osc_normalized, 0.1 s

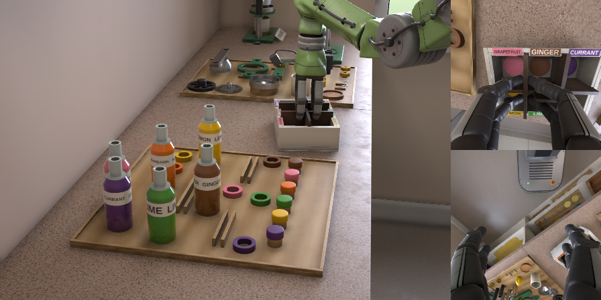R 356 -157 219, 0 0 -100, 0 100 0, 126, tips 18 -74 147, 18 74 147, -18 74 147, -18 -74 147. L 508 99 69, -2 3 -100, 74 -67 -3, 4, tips 19 9 146, 18 -11 146, -18 -10 146, -18 9 145. Base. Camera -437 1155 591, 70 -60 -40, -65 -76 0

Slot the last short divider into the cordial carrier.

[0.002, 0.000, -0.001, 0.000, 0.000, 0.000, -1.00, 0.000, 0.000, 0.000, 0.000, 0.000, 0.000, 0.000, 0.000, 0.000, 0.000, 0.000, 0.000, 0.000, 0.001, 0.064, 0.000, 0.000, 0.000, 0.90, 0.000, 0.008, 0.000, 0.000, 0.000, 0.000, 0.000, 0.000, 0.000, 0.000, 0.009, -0.001, 0.000, 0.000, 0.000]
